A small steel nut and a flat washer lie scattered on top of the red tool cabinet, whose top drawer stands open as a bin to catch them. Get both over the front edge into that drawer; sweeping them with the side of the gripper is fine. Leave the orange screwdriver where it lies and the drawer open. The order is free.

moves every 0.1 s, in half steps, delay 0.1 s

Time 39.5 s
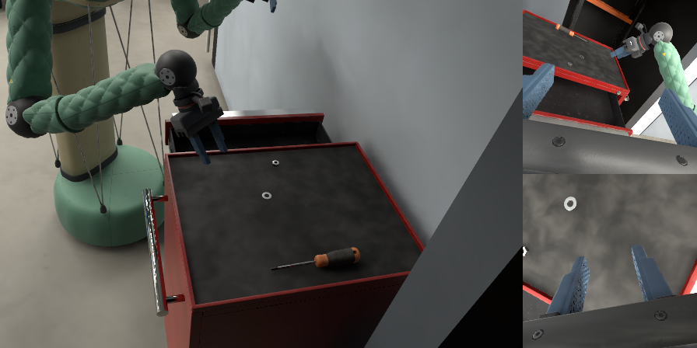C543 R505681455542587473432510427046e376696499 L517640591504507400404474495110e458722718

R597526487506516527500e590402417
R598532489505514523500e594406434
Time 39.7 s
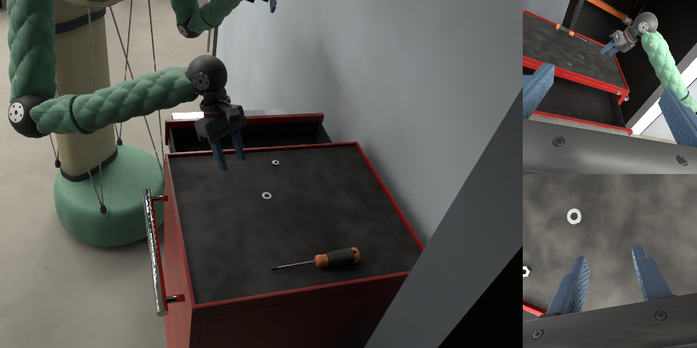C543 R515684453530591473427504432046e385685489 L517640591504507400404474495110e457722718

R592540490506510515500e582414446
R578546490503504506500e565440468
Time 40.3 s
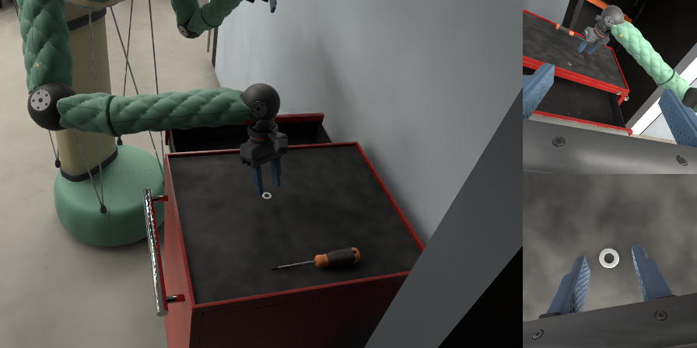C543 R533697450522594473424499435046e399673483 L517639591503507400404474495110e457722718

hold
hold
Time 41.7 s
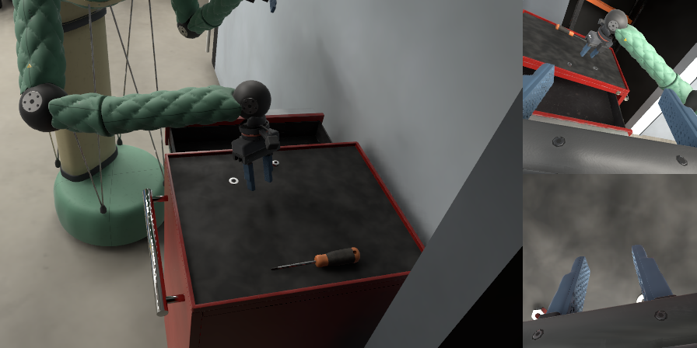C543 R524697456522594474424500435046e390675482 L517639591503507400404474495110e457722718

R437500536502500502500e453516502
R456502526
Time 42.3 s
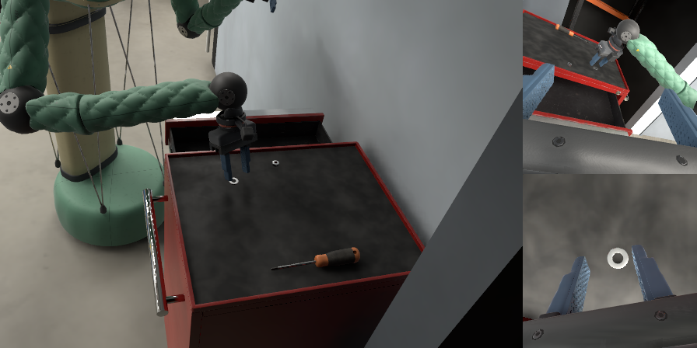C543 R514698462521595475424500435046e381678482 L517640591503507400404474495110e458722718

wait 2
R498498500
R497500496
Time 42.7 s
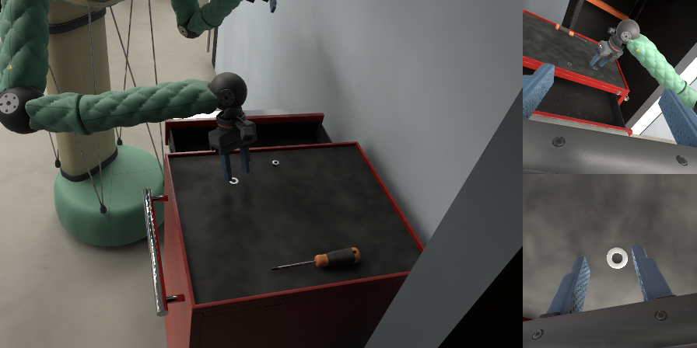C543 R514698462521595475424500435046e380678482 L517639591503507400403474495110e458722718

R495502495
R494504497
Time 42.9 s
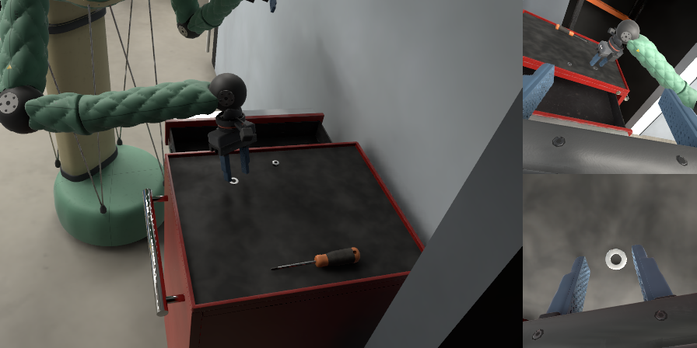C543 R513698461521595475424500435046e380678482 L517640591503507400404474495110e458722718

R496506499
R498506500
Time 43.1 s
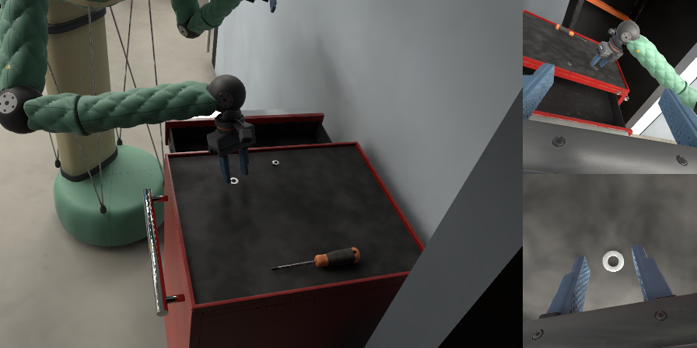C543 R513699460521595475424500435046e379678482 L517640591503507400404474495110e458722718

R500506502
R500508502
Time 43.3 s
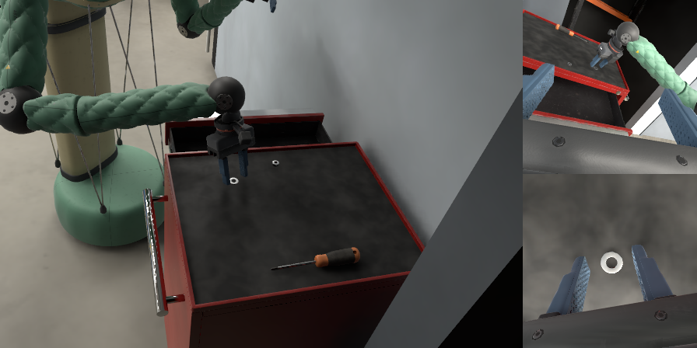C543 R513700460521595475424500435046e379678482 L517640591503507400404474495110e458722718

R500508502
R498506502
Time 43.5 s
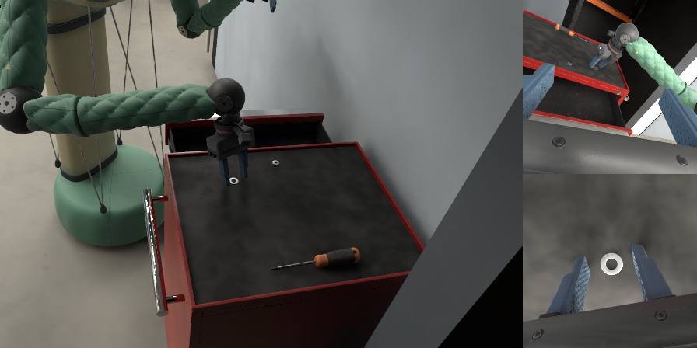C543 R513702460521595475424500435046e379678482 L517640591503507400404474495110e458722718

R497506504
R499496504
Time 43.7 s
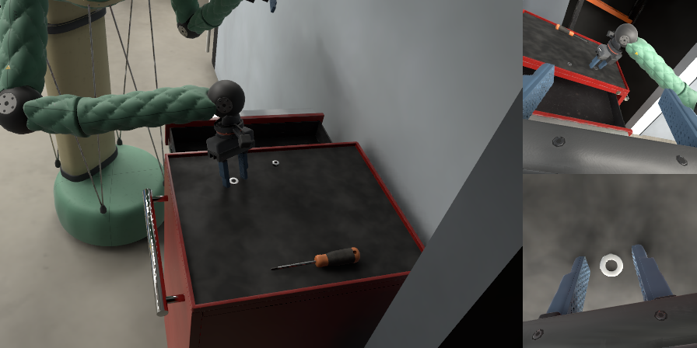C543 R513702460521595475424500435046e379678482 L517639591503507400403474495110e458722718

hold
hold
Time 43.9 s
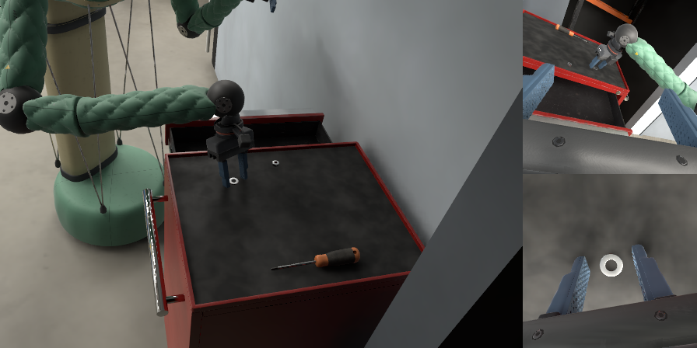C543 R513702460521595475424500435046e379678482 L517640591503507400403474495110e458722718

hold
R498496502
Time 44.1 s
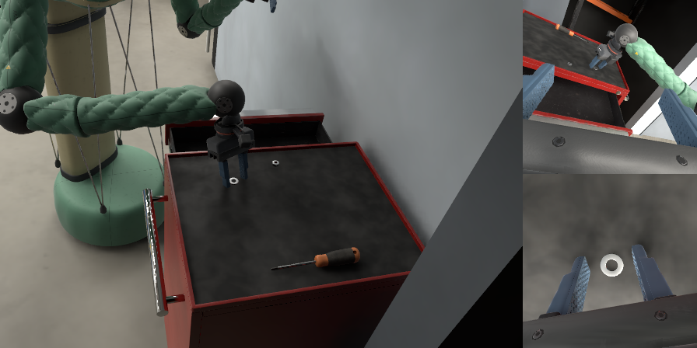C543 R513702460521595475424500435046e379678482 L517640591503507400404474495110e458722718

hold
R498496502500500500460
R499496504500500500460
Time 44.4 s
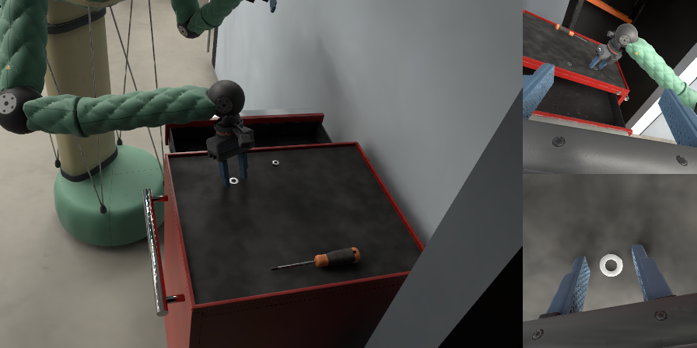C543 R513702460521595475424500435046e379678482 L517640591503507400404474495110e458722718

R499496504500500500460
R499496504500500500469
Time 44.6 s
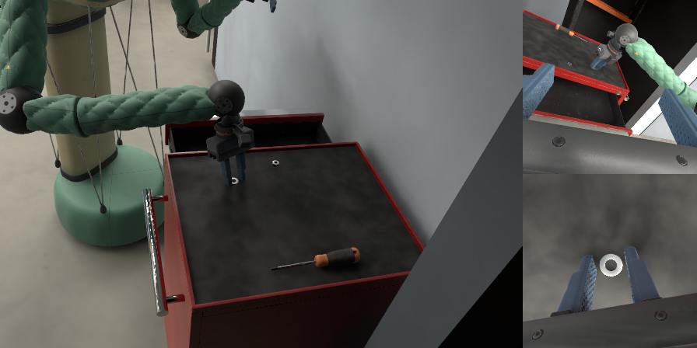C543 R513702460521595476424500435023e379678482 L517640591503507400404474495110e458722718

hold
R498496502
R497490504
R497476510
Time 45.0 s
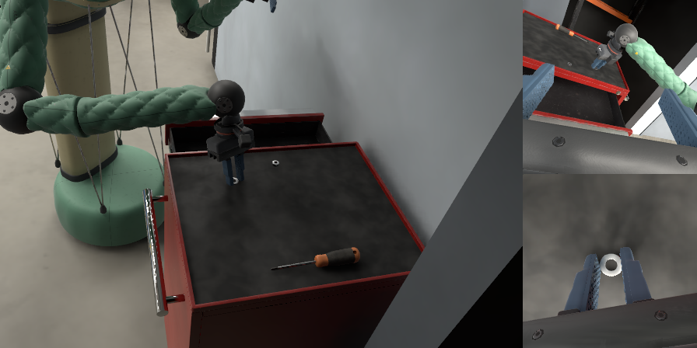C543 R513702460521595476424500435023e379678482 L517640591503507400404474495110e458722718

R492462529500502500500
R482456560500504500500e498480484
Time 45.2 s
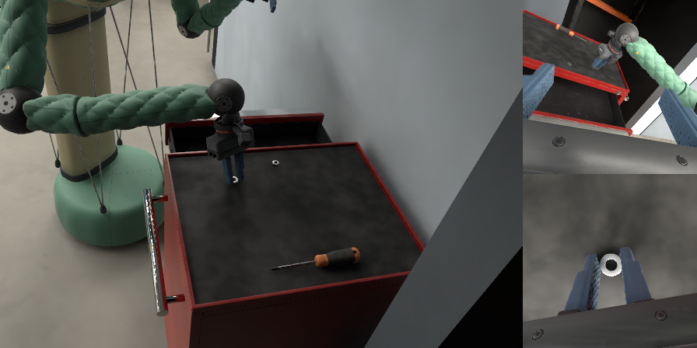C543 R513699461521595476424500435023e379678481 L517640591503507400404474495110e458722718

R472460587500504500500e488466472
R466470600502506500500e487468474
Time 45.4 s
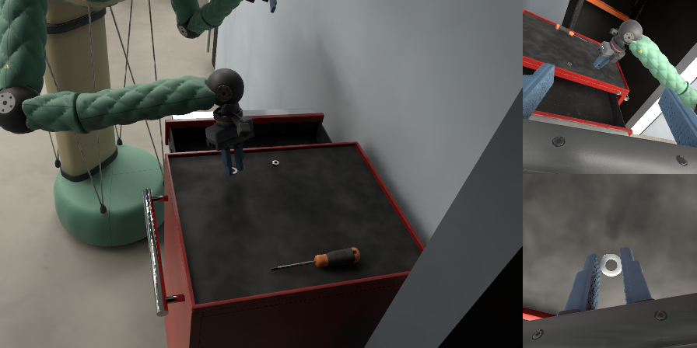C543 R511695468520595475423500437023e376674478 L517640591503507400404474495110e458722718

R463482610502508502500e494480485
R462494614504508503500e500482488
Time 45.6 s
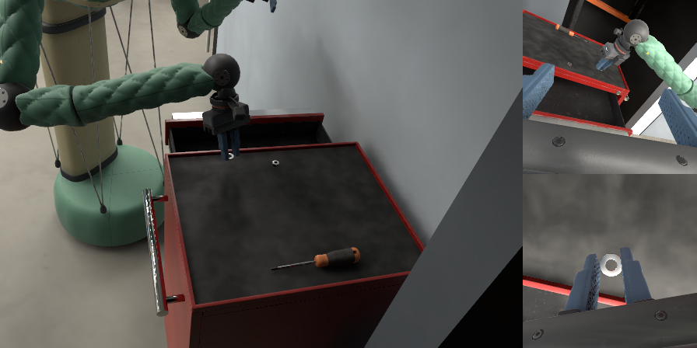C543 R507693479520595475421500438023e375672476 L517639591503507400403474495110e458722718

R468512605504508503500e500476484
R475550581502508502500e499494496
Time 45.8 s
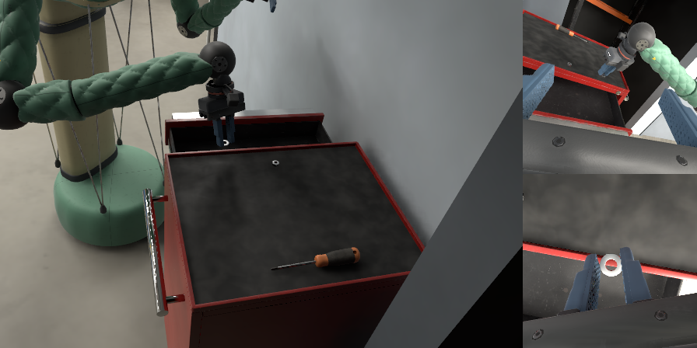C543 R503693491519595475419500441023e374669475 L517639591503507400403474495110e458722718

R482586556502508502500e494524515
R487606535504508501500
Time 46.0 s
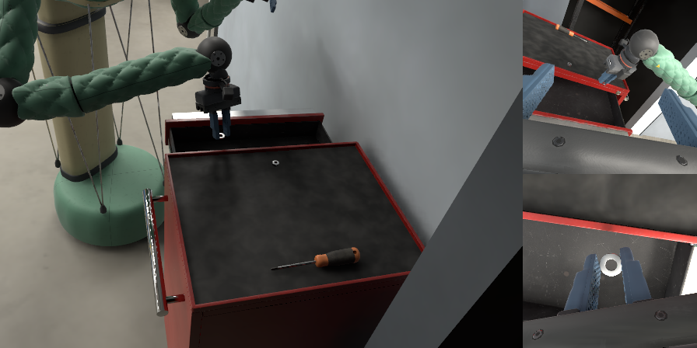C543 R501699499517595475418500443023e373671476 L517640591503507400403474495110e458722718

R491608521502506500500
R496596512500504500500
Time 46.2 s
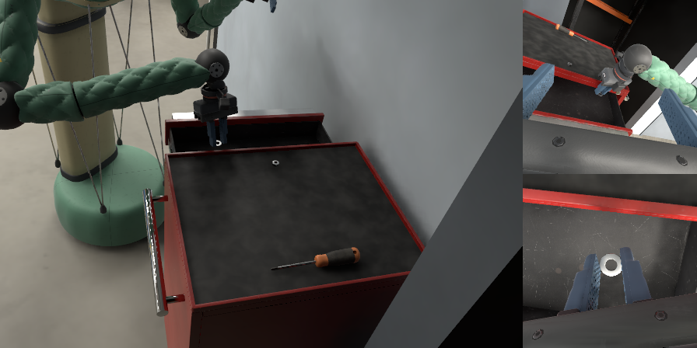C543 R500712501516596476416500446023e371675479 L517640591503507400404474495110e458722718

R499580508
R499554504
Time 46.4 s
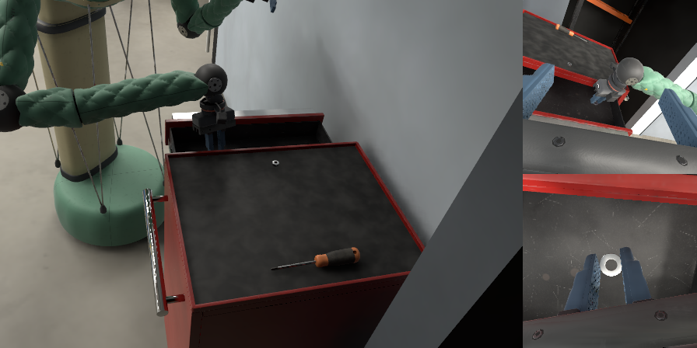C543 R500722502515596476415500447023e370678481 L517639591503507400403474495110e458722718

R497532504
hold
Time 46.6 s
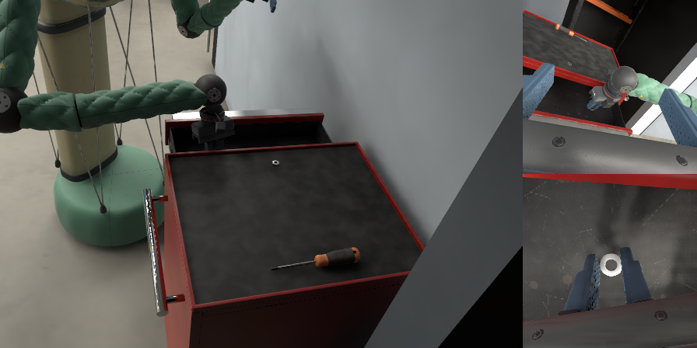C543 R500727502516596475415500447023e370679482 L517640591503507400404474495110e458722718

R500500502
hold
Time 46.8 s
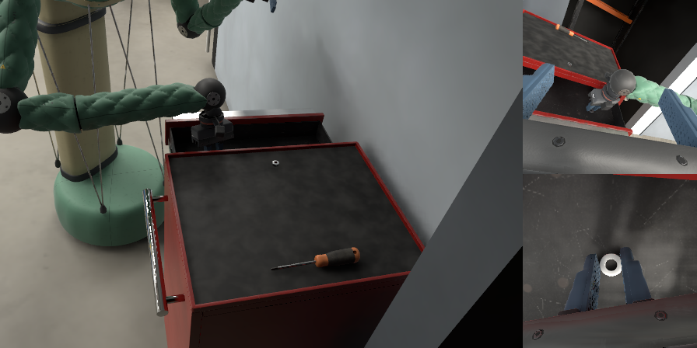C543 R499728502516596475415500447023e369679482 L517640591503507400403474495110e458722718

hold
R500496502500500500523
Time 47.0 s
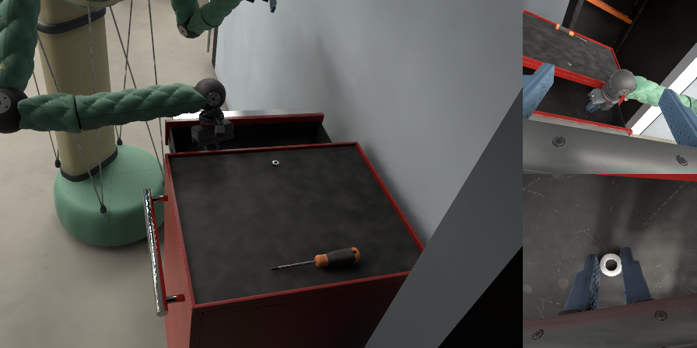C543 R500728502516596475415500447023e370679482 L517640591503507400404474495110e458722718

hold
hold
hold
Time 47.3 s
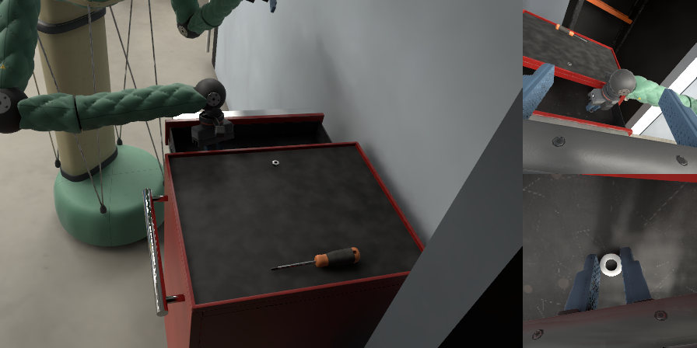C543 R500728502516596476415500447033e370679482 L517640591503507400404474495110e458722718

hold
hold
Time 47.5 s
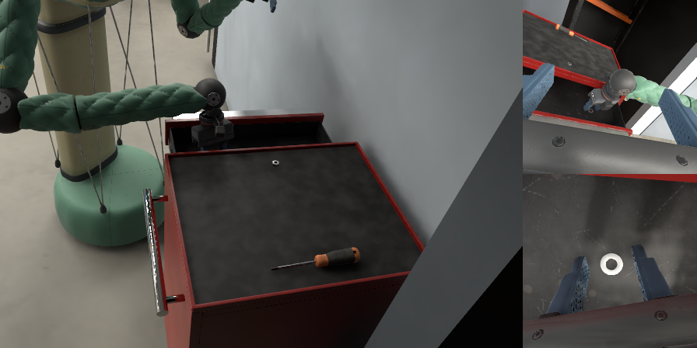C543 R500728502516596476415500447046e370679482 L517640591503507400404474495110e458722718

R499490504
R499474504
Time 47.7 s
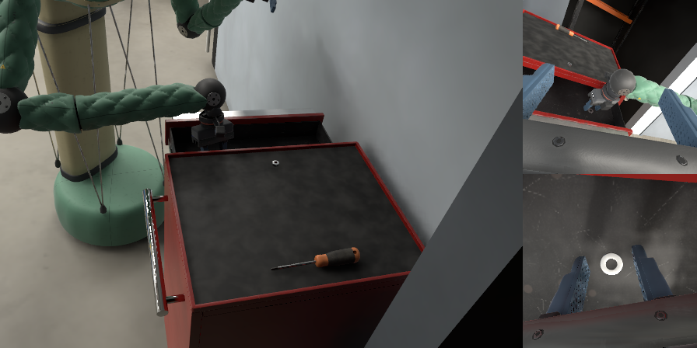C543 R500728502516596476415500447046e370679482 L517640591503507400404474495110e458722718

R500452502
R502422500500498500500
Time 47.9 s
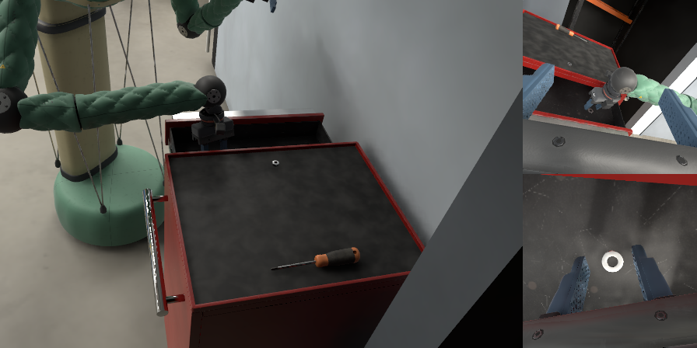C543 R500723502516596475415500447046e370678481 L517640591503507400404474495110e458722718

R506400499500492500500
R510388497500484500500
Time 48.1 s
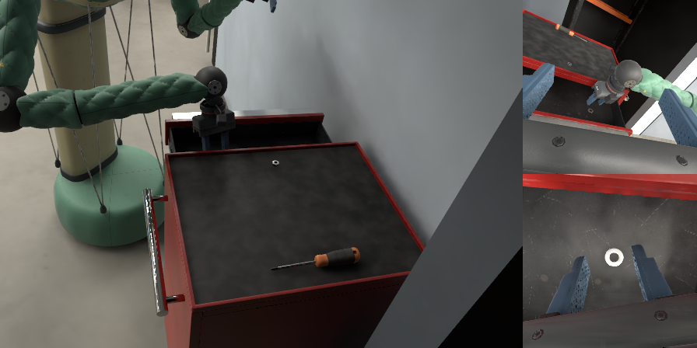C543 R500713502517596476417500444046e372675479 L517640591503507400403474495110e458722718

R521392493500476500500
R541402481498472498500
